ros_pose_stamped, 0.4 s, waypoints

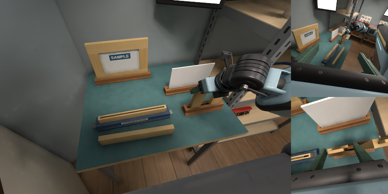R 490 -318 142, 55 0 -84, 0 -100 0, 74. L 347 302 393, 33 -91 -25, -94 -34 -1, 110. Base. Head -12 49. Camera 188 -16 512, 64 -13 -76, -21 -98 0
right_pose: {position: {x: 0.4902, y: -0.3184, z: 0.1424}, orientation: {x: 0.958, y: 0.000, z: 0.286, w: 0.001}}
right_gripper: {position: 0.0743}
left_pose: {position: {x: 0.3473, y: 0.3024, z: 0.3930}, orientation: {x: 0.645, y: -0.458, z: 0.501, w: 0.350}}
left_gripper: {position: 0.1100}
base: {forward: 0.0000, left: 0.0000, turn_left: 0.000}
head: {pan: -0.208, tilt: 0.860}

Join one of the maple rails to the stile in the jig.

right_pose: {position: {x: 0.4901, y: -0.3184, z: 0.1426}, orientation: {x: 0.958, y: -0.001, z: 0.286, w: 0.001}}
right_gripper: {position: 0.0288}
base: {forward: 0.0000, left: -0.0001, turn_left: 0.000}
